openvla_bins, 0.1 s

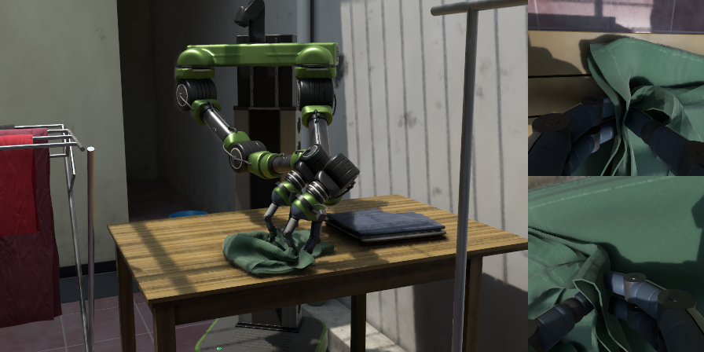R 47 167 1745, -18 98 10, 93 13 34, 0, tips 0 -20 144, 12 -3 145, -12 -2 145. L 95 196 1594, -18 98 11, -94 -14 -32, 0, tips 0 15 145, 12 -2 147, -12 -2 147. Base. Camera 1328, -1 -98 -18

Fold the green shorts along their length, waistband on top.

128 128 128 128 128 128 70 128 118 129 128 140 129 128 143 129 128 128 128 128 128 128 68 128 142 130 128 113 129 128 114 129 128 128 128
